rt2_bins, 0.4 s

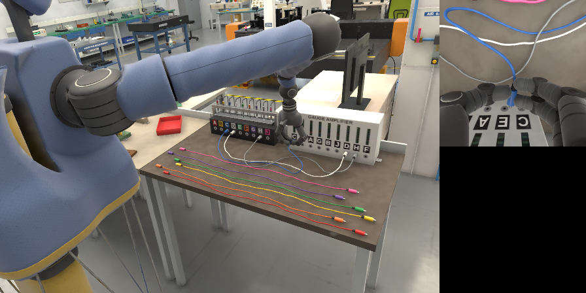R 861 -364 76, 10 -1 -99, 7 100 0, 3, tips 0 -14 158, 15 10 159, -15 13 160. Base. Camera -346 -898 779, 70 55 -47, 57 -81 -10

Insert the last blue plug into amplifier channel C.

0 148 141 102 128 127 161 255 128 128 128 128 128 128 128 128 128 128 128 128
